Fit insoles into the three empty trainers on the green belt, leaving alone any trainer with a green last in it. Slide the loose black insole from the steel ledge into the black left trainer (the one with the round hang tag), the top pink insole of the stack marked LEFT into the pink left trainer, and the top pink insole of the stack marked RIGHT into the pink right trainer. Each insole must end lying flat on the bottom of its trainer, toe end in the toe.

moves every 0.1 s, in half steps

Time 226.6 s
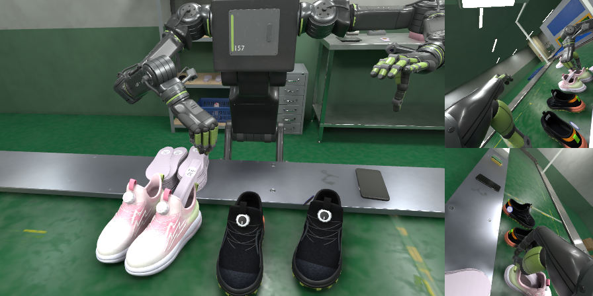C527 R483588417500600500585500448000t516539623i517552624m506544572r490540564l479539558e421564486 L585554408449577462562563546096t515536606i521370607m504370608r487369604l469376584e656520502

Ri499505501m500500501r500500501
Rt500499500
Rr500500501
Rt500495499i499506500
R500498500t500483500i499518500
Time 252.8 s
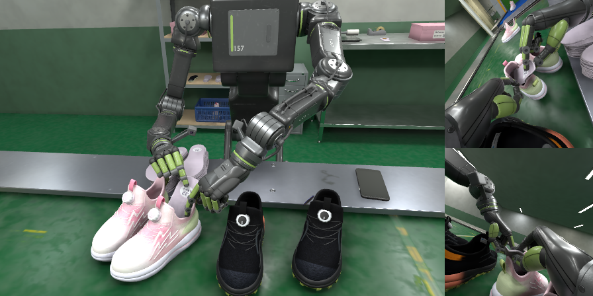C527 R471599398543555429501421439000t516541624i517553625m507545563r490543556l478542551e446596522 L489610385496600499594505534000t533422595i529390621m505460564r490462559l478463555e567551445

hold
hold
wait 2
L502502503501500497500
L502504503
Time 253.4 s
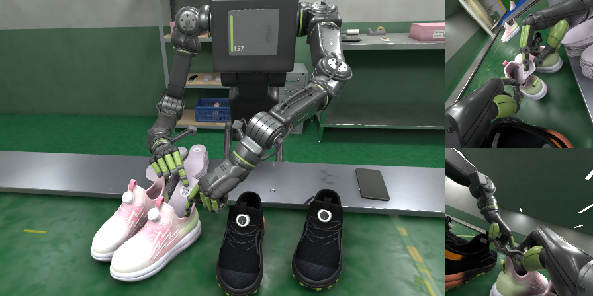C527 R471599398543555429501421439000t516541624i517553625m507545563r490543556l478542551e446596522 L489610385496600499594504534000t533422595i529390621m505460564r490462559l478463555e566551445

L502508503
L502510503i500501501
Li499501501
Li499502501
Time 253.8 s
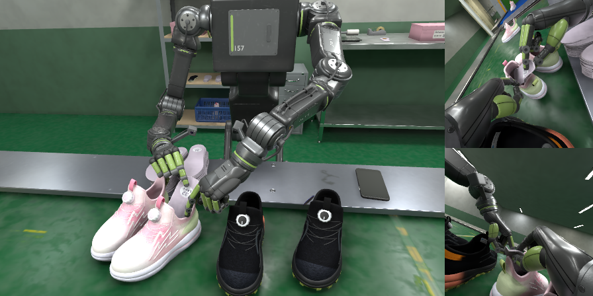C527 R471599398543555429501421439000t516541624i517553625m507545563r490543556l478542551e446596522 L489611385495600499594505534000t533422595i529389621m505460564r490462559l478463555e567552445

Li499502501
hold
hold
R499498498500506496500 L500510504
R497496492501512490500
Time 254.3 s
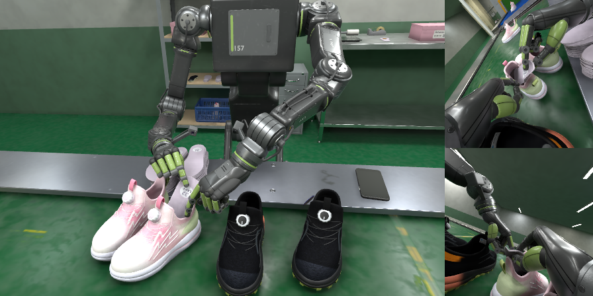C527 R471599398542554428498421439000t516541624i517553625m507545563r490543556l478542551e447596522 L489611385495600499594505534000t533422595i529389621m505460564r490462559l478463555e567552445

R497496488503516489500 L502512506i499501500
R496496486501518487500 Li500502501
R495496492501514490500 Li500502501
R498498497 L502512503i500503501
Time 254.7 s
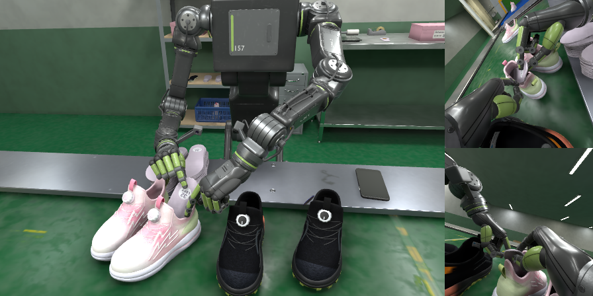C527 R471599396539553424486422439000t516541624i517553625m507545563r490543556l478542551e448597521 L489611385494600498594506534000t533422595i529388621m505460564r490462559l478463555e567552445

Li500504501
L500512504
Li500505501
L502512506497502499500
L504512507495504508500i500506502
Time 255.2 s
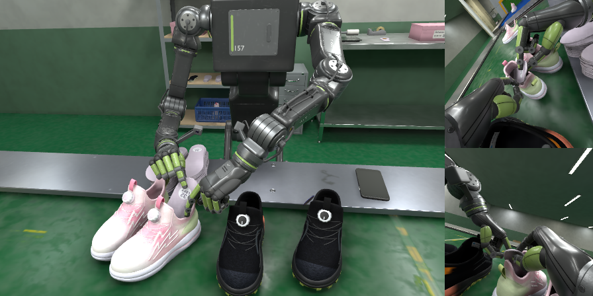C527 R471599396539552424486422439000t516541624i517553625m507545563r490543556l478542551e448597521 L489611385493600497594508534000t533422595i528388620m505460564r490462559l478463555e568553445

L507518507493506516500
L505522508493508519500
L505520508494506513500i501505502
hold
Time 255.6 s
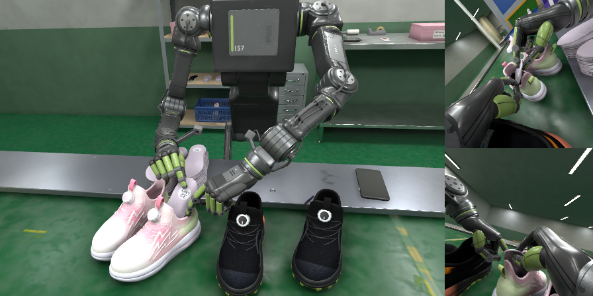C527 R471599395539552424486422439000t516541624i517553625m507545563r490543556l478542551e447597521 L489614386480598493593521529000t533422595i528390621m505460564r490462559l478462555e573559448

Li502505502
R497498499
hold
Li503506502
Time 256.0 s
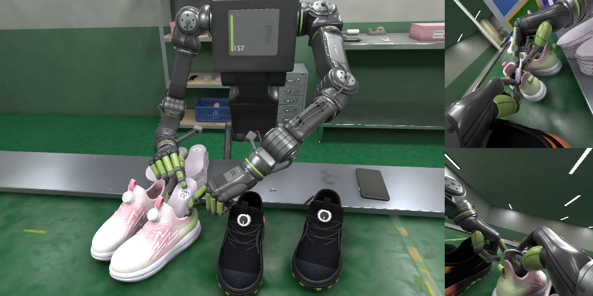C527 R471599395539552424486422439000t516541624i517553625m507545563r490543556l478542551e447596521 L489614386478597492593523529000t533422595i527389621m505460564r490462559l478462555e573560448

L503510505
L505512504
hold
L503514505l500500499
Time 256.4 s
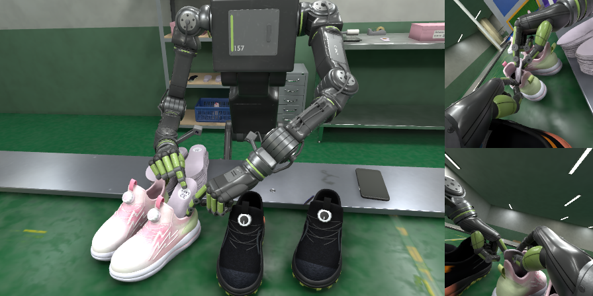C527 R470599395539553424486422439000t516541624i517553625m507545563r490543556l478542551e447596521 L489614386478597492593523529000t533422595i528389621m505460564r490462559l478462555e573560448

Rt508527487 Li503507502
hold
Li502508503l501501500
R498498501 Li502508503
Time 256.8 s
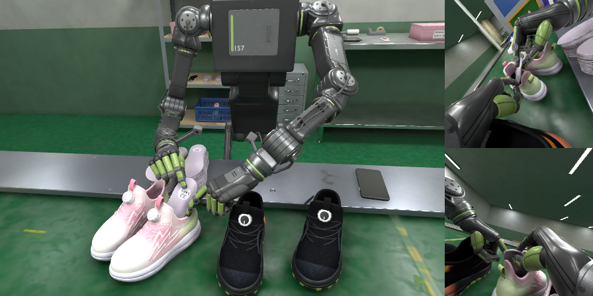C527 R470599395539553424486422439000t516541624i517553625m507545563r490543556l478542551e448596521 L489614386478597492593524529000t533422595i529389621m505460564r490462559l478462554e573560448

hold
R496500498501502497500 L504514507i502508503l500500501
R494502494503502493500e506500494 Li502509503
R490504492505504492500e509502492 Li502509503
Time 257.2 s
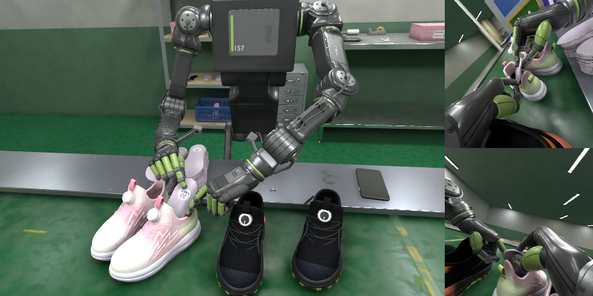C527 R470599395540552425484423438000t516541624i517553625m507545563r490543556l478542551e448597521 L489614386477597492593524529000t533422595i529388621m505460564r490462559l479463554e573560448

R489506490505504492500e514502491 L502516506i502509503
R490504492e510502494
R492504495502502499500
R492504498502502499500
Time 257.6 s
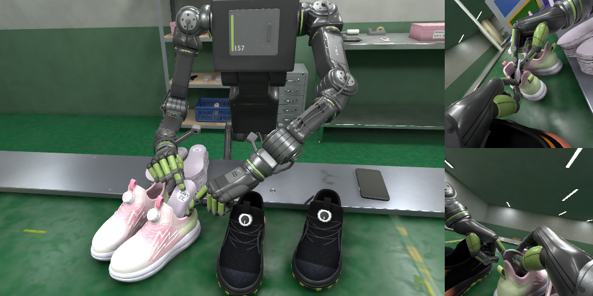C527 R470599394541552425480425437000t517541624i517553625m507545563r490543556l478542551e450597520 L489614386477597492593524529000t533422595i529388621m505460564r490462559l478462554e573560448

L504516507
hold
hold
L503516505i501510503l499500500
Li501511503
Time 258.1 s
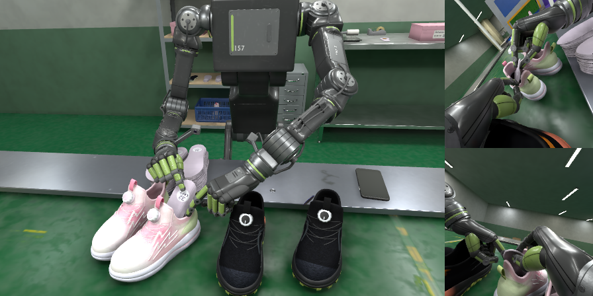C527 R470599394541552425480425436000t517541624i517553625m507545563r490543556l478542551e450597520 L489615386477597492593524529000t533422595i529387620m505460564r490462559l478462554e573560448

R491504494506498501500i505472485 L502518506
R486506490 Li501513504
R485508488507498500500 Li501514504
R486508490508498502500 Ll501500500
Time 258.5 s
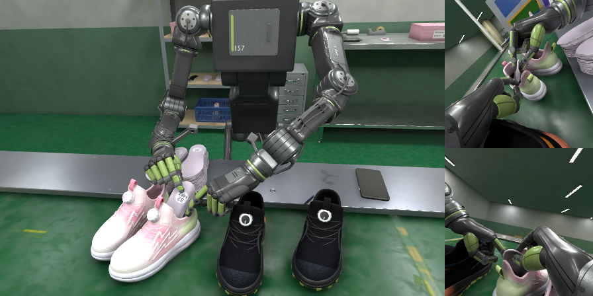C527 R469600393543555429482428433000t518541624i517553625m507545563r490543556l478542551e448596518 L489615386477597492592525529000t533422595i529388620m505460564r490462559l478462554e573561448

R486508490508498502500 Li501515504
R485510491507498500500
Li501515504
L505518504l500501500
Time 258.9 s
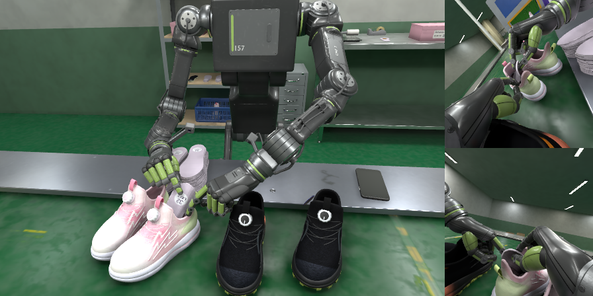C527 R468600392545558431483430430000t518541624i517553625m507545563r490543556l478542551e448596516 L489615386476597492592525529000t533422595i529389620m505460564r490462559l478462554e573561448

R491506496501502502500 Li500515504
hold
hold
R490508495504498502500 Li500516505
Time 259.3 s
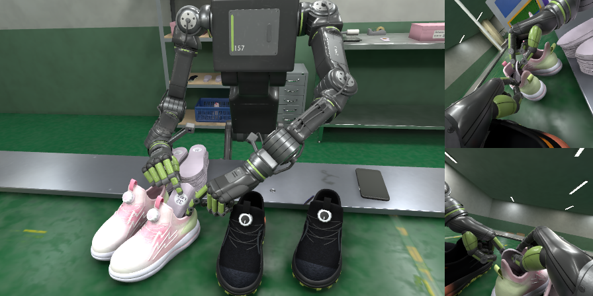C527 R468600392544558432483430430000t518541624i517553625m507545563r490543556l478542551e448596516 L489615386476597492592525529000t533422595i529389621m505460564r490462559l478463554e573561448

R487512491509496504500t505527487
R486514490512494504500
R484518489512494504500t500528486 L505520504
R483522487512494504500
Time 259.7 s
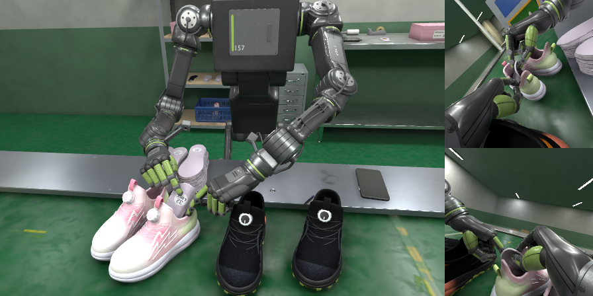C527 R468600391547562437488434426000t519541624i518553625m507545563r490543556l478542551e446594513 L489615386477597492592525529000t533422595i529389621m505460564r490462559l478463554e573561448

R480524487513496506500 Li500517505
L504520502503502493500l501500501
R480520491
R481522493504502502500 Li500517504
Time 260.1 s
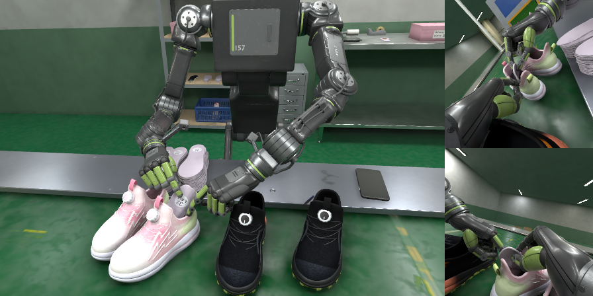C527 R468601390548566442491437422000t519541624i518553625m507545563r490543556l478542551e445593511 L489615386476597492592525529000t533422595i529389621m505460564r490462559l479463555e573561449

hold
L504522502
R482520495502502503500
R487518499498504504500
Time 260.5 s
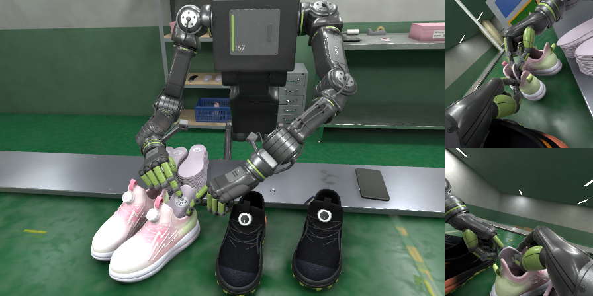C527 R468601390548565441491437423000t519541624i518553625m507545563r490543556l478542551e444593511 L489615386476597492592525529000t533422595i529390621m505460564r490462559l479463555e573561449

R492514505493506504500 Li501517504l499500500
R495508508490506504500
R498502508489506502500 Li500517504
R501498509488506503500
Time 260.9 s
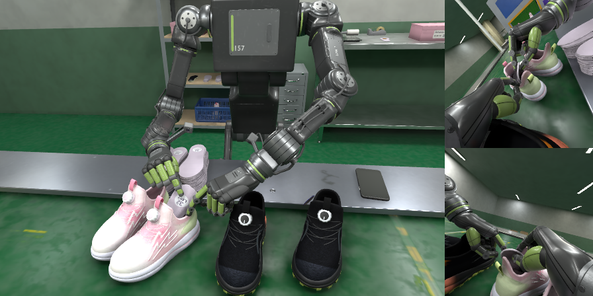C527 R469601392544562435490431428000t516541624i517553625m507545563r490543556l478542551e446595515 L489614386475597492592526529000t533422595i530391621m505460564r490462559l478463555e573561449

R504494510488506503500 L506520506
R503492508t504527487 Ll500500499
hold
Li498515504l501500499
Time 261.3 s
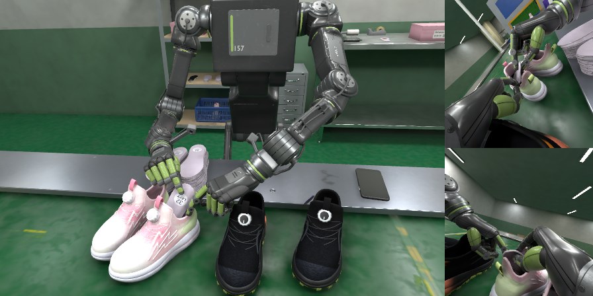C527 R469601393542559431489428431000t514541624i517553625m507545563r490543556l478542551e446595517 L489614386475597492592526529000t533422595i530392622m505460564r490462559l478462554e573561449

Rt506527487 L506520506l501500500
hold
Li498514504
R501498502497500502500t507527487 L506520506
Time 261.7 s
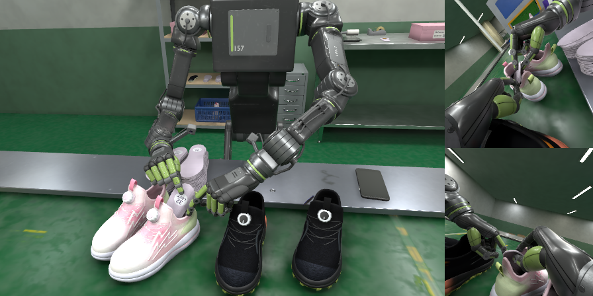C527 R469601393542559431489428431000t514541624i517553625m507545563r490543556l478542551e446595517 L489614386475597493592526529000t533422595i530392622m505460564r490462559l478462554e573561449

R501502502495500503500 L506518506i498513504
R500506500496498505500e492496498
R497508499494498506500e495498496
R498510497494500506500 Li499512503
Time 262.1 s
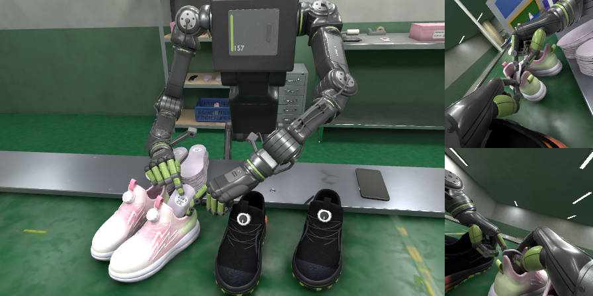C527 R469602393541558429492425434000t516541624i517553625m507545563r490543556l478542551e444595517 L489614386476597493592525529000t533422595i528391622m505460564r490462559l478462554e573561449

R497512495497500507500
R495510496497500507500
R492508495494500506500t506528486i505473485 Ll500500501
R494512494494500506500
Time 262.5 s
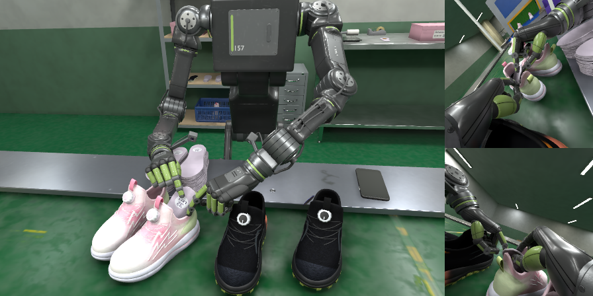C527 R469603392539557428496423437000t517541624i517553625m507545563r490543556l478542551e448596517 L489614386476597493592525529000t533422595i528391622m505460564r490462559l478462554e573561449

R494514494495500508500 L507518503i499512503
R494514494
hold
Li500512504l500501500
hold
Li501512504
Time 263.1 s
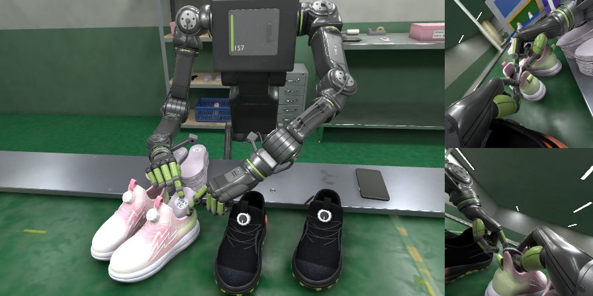C527 R469603392538556426498421439000t517542624i517554625m507545563r490543556l478542551e451597516 L489614386477597493593525529000t533422595i528390622m505460564r490462559l478462555e573560448

R491510496
R489508497
R488508500 Li501511503
R487506501
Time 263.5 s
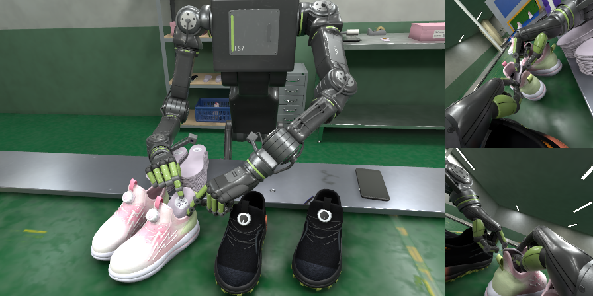C527 R468603392538556426498421439000t518542624i517554625m507545563r490543556l478542551e451597517 L489614386477597493593525529000t533422595i529390622m505460564r490462559l478463555e573560448

R486508500
R483510496 L505518504
R482512495502500503500 Li499512503
R480514494
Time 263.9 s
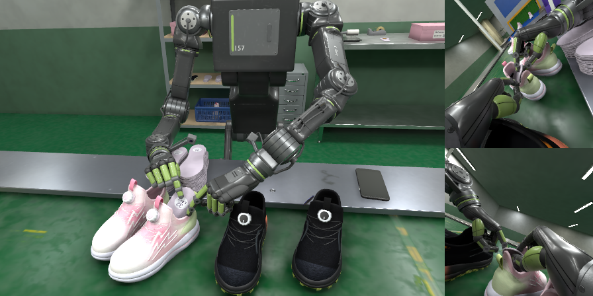C527 R468604392539556427500421439000t518541624i517554625m507545563r490543556l478542551e451596516 L489615386477597493593524529000t533422595i529389621m505460564r490462559l478463555e573561448

R480514494504502502500
R481512493t500527487i505472485 Li500513504
L504518502l501500500
Li500514504
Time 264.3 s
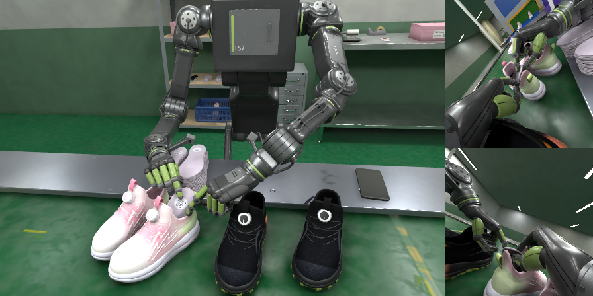C527 R468604392539557428500421438000t518541624i517554625m507545563r490543556l478542551e450596516 L489615386477597493593524529000t533422595i529389621m505460564r490462559l478463555e572560448

hold
R486508497
R491504501 L504520502i500515504
R495500503
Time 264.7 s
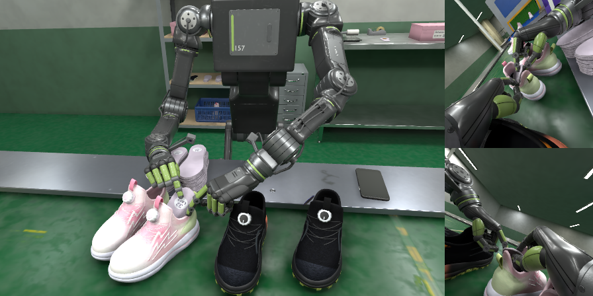C527 R468604392538557427500421438000t517541624i517554625m507545563r490543556l478542551e449596516 L489615386476597493592525529000t533422595i529389621m505460564r490462559l479462554e573561449

R499496506t501523489i504476488 L505520504
R499494503t501510496i502489496
R498494501t501499500i500501500e487496501 L506518506l499500500
R497492502t502497500i500503500 Li498514504
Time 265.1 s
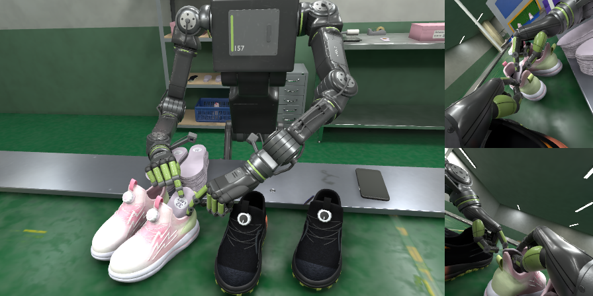C527 R468603392537558428500422438000t516540624i518555626m507545563r490543556l478542551e447596517 L489615386476597493592526529000t533422595i530390621m505460564r490462559l479462554e573561449

R497492499t501496500i499504499
R499492498t500493500i499506499m500500502r500498503l500499503
R501494497t498493500i498506500m500499507r500499503 Li499513504
R496492500m500500505r500498506l501498506
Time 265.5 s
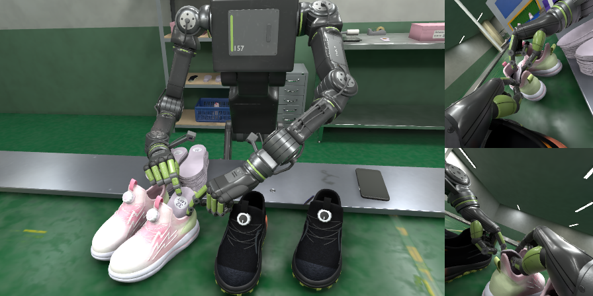C527 R468602392537558427500422438004t517533624i516561625m507544566r490542558l478541553e445595516 L489614386476597493592525529000t533422595i529391621m505460564r490462559l478462554e573561449

R490492506t498498500m500500503r500500504l501500504
R486490509m499499504r500499503 Ll501501500
R486490509r500500502l500500502
R486488511i500499500m500499504r500500502
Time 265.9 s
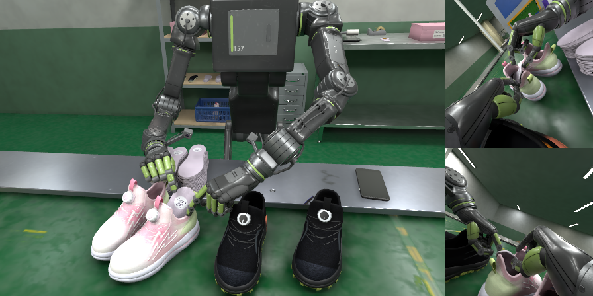C527 R465600393537558427500422438007t515531624i515563625m506543571r490541562l478540557e443594518 L489614386476597493592525529000t533422595i529390621m505460564r490462559l478462554e573561449

R488484515m500500502r500500502
R491482515m500501502r500500502l501500501
R491482515
R495486510r500499501l501500501
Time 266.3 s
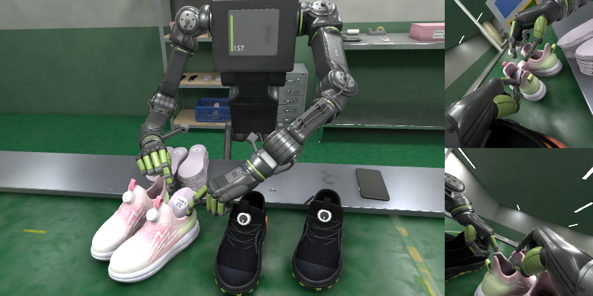C527 R462597396537558428500422438007t515531624i515562625m506543574r490541565l479540559e438593521 L489614386476597493592525529000t533422595i529391621m505460564r490462559l478463554e573561449

Rr500499501l500499501
hold
Li498513504
hold
Li498512504l500499500
hold
Li499512503
Li499512503
hold
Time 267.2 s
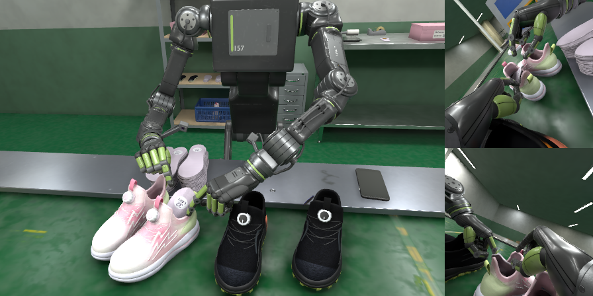C527 R462596397537558428500422438007t515531624i515562625m506544574r490540566l478539560e437593521 L489615386476597493592525529000t533422595i529390621m505460564r490462559l478462554e573561449

Ll500501500
hold
L507516503
L508506502
L510496501l501500501
L510488501i500511503
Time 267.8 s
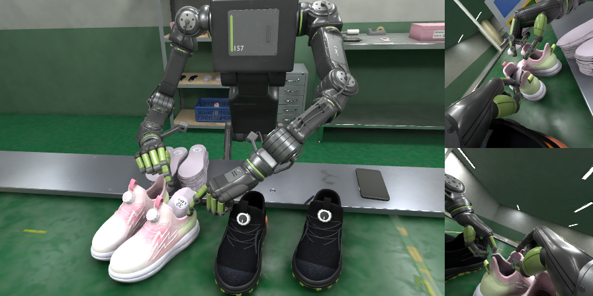C527 R462596397537558428500422438007t515531624i515562625m506544574r490540566l478539560e437593521 L489614386477597493593524529000t533422595i528393622m505460564r490462559l478463555e574560448

L510482501
L510476501i500507502
L514464500i500501500l500500499
L530442502i501491498
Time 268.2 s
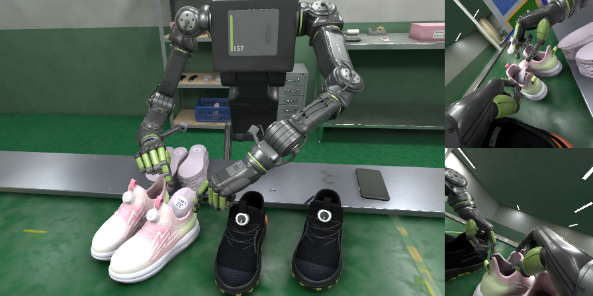C527 R462596397537558428500422438007t515531624i515562625m506544574r490540566l478539560e437593521 L491609386480598493593522529000t533422595i528402625m505460564r490462559l479462555e577558447

L544426506i501489497
L552422507e565468490
L558426513499500503500i500496498e571470496
L572440524499496503500
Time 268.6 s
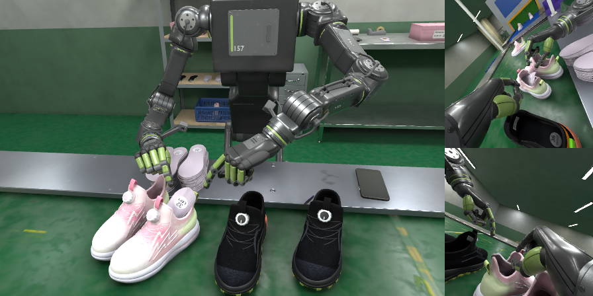C527 R462596397538558428500422438007t515531624i515562625m506544574r490540566l478539560e437593521 L502594387479598493593522529000t533422595i529391622m505460564r490462559l478462554e592552445

L586452531498492504500
L591458535498492504500
L591458535499492506500
L589458536500492504500
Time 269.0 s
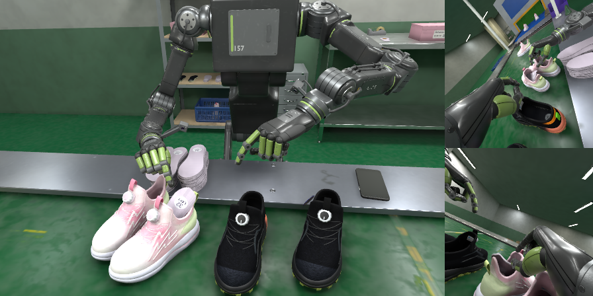C527 R462596397538558428500422438007t515531624i515562625m506544574r490540566l478539560e437593521 L520584394477597489590526534000t533422595i529390621m505460564r490462559l478462554e614549452

L591458535499490503500e585476546
L588456534498490504500e580470549
L588456534499492506500
L589458536499492506500
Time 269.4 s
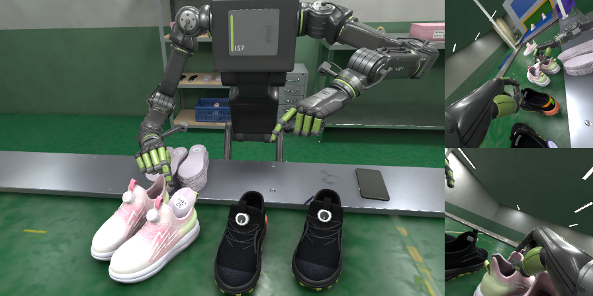C527 R462596397537558428500422438007t515531624i515562625m506544574r490540566l478539560e437593521 L540575401474596486587529541000t533422595i529390621m505460564r490462559l478462554e633544464

L573466530499494503500
L538480516
L509494504
L498500501500500500500
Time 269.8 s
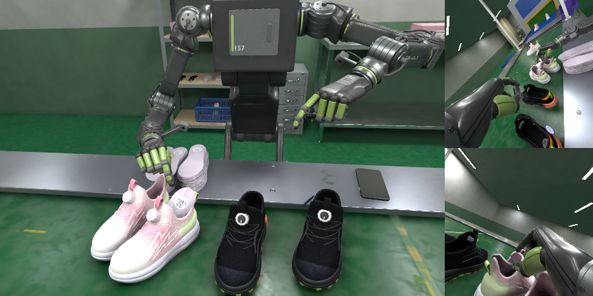C527 R463596397537558428500422438007t515531624i515562625m506544574r490540566l478539560e437593521 L550570405473595485585531543000t533422595i529390621m505460564r490462559l478462554e640540471

hold
L499496503
hold
hold
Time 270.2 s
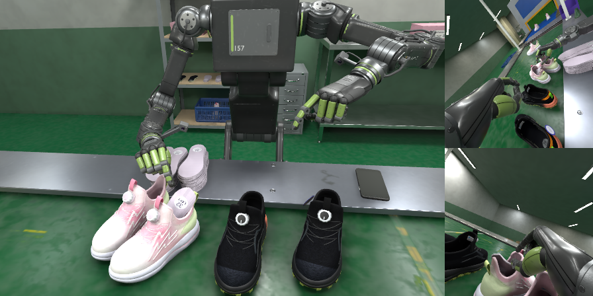C527 R462596397537558428500422438007t515531624i515562625m506544574r490540566l478539560e437593521 L550571405473595485585531543000t533422595i529390621m505460564r490462559l478462554e640540471

hold
L498496501
hold
hold
hold
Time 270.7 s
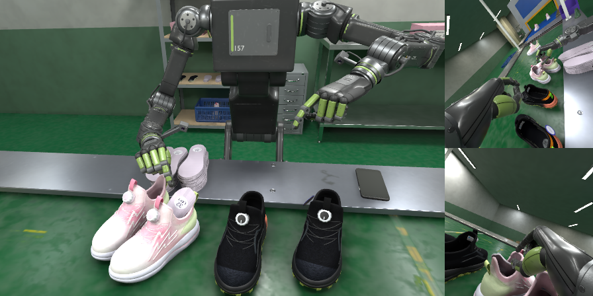C527 R462596397537558428500422438007t515531624i515562625m506544574r490540566l478539560e437593521 L550570405473595485585531543000t533422595i529390621m505460564r490462559l478462554e640540471

R504490500501506502500e512506500
R503482498505512504500e531514500
R503476498505514504500e554520496
R501478497505516504500e577524494
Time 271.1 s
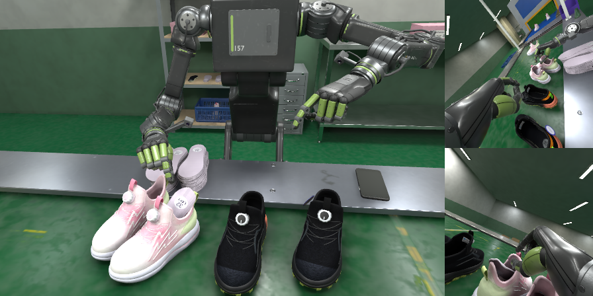C527 R463593396530561426496424435007t515531624i515562625m506544574r490540566l478539560e443595521 L550570405473595485585531543000t533422595i529390621m505460564r490462559l478462554e640540471

R501476494506520506500
R500470493510526508500e622518475
R498476497509522506500e565508483 L499498503
Re480498498
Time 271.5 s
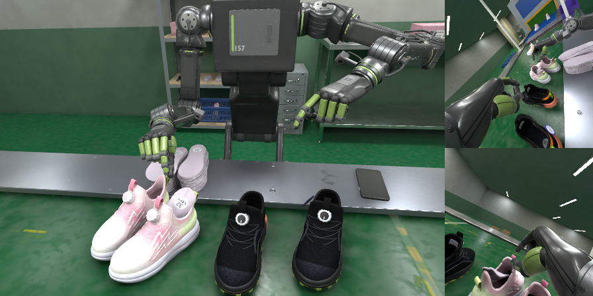C527 R463588395516566427489427432007t515531624i515562625m506544574r490540566l478539560e463599518 L550570405473595485585531543000t533422595i529390621m505460564r490462559l478462554e640540471

R497498502e439492505
Re434488504
Re437486502
Re439484501
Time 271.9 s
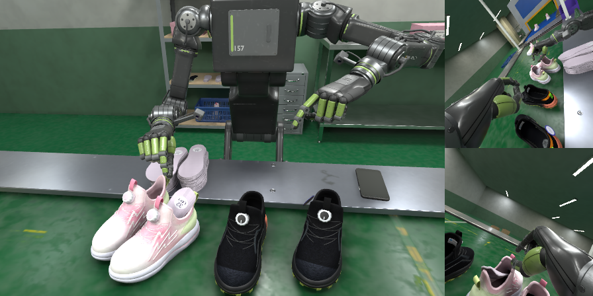C527 R462588395516566427490427432007t515531624i515562625m506544574r490540566l478539560e449597519 L550570405473595485585531543000t533422595i529390621m505460564r490462559l478462554e640540471

Re442480499
Re443478496
Re445476495
Re448474493
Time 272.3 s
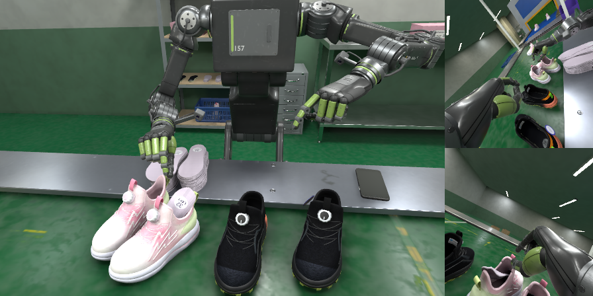C527 R462588395516566427490427432007t515531624i515562625m506544574r490540566l478539560e437592518 L550570405473595485585531543000t533422595i529390621m505460564r490462559l478462554e640540471

Re450472491
Re450470489
Re449466487
Rt500496500i500504500e453464485
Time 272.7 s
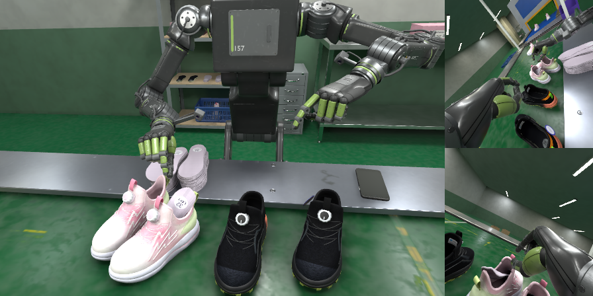C527 R463588395516566427490427432007t515531624i515562625m506544574r490540566l478539560e426586516 L550570405473595485585531543000t533422595i529390621m505460564r490462559l478462554e640540471

R497494488504510502500t500493500i500507500e479476471
R494490468508522505500e512494452
R497488457511526507500
R496490455513528509500
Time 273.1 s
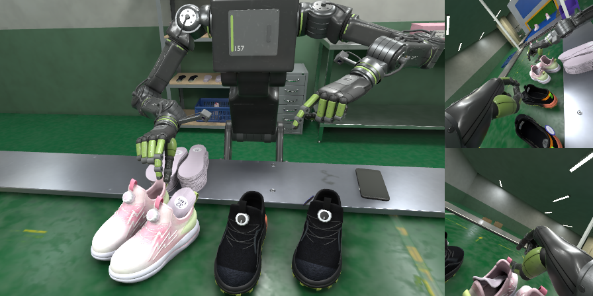C527 R461587387502571430482431430017t515525624i515569625m506544574r490540566l478539560e427583507 L550570405473595485585531543000t533422595i529390621m505460564r490462559l478462554e640540471

R497488457510528508500
R497488457510528508500
R495488458510530508500
R494488457511530507500
